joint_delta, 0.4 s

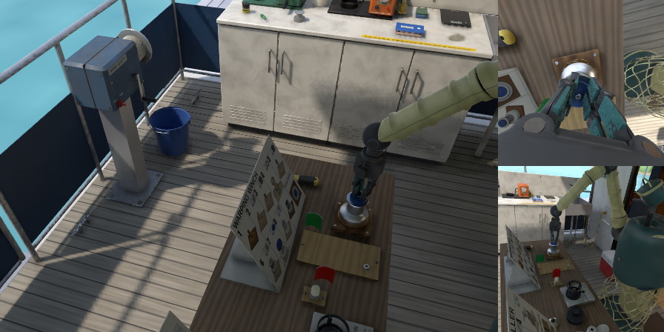R joints 161 6 -11 120 -3 -40 107, 605 -345 963, 1 0 -100, -89 45 -1, 19. Torso joints 510. Camera 654 686 1960, 24 -70 -68, -95 -32 0

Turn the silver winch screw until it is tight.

R502519512496468495444500
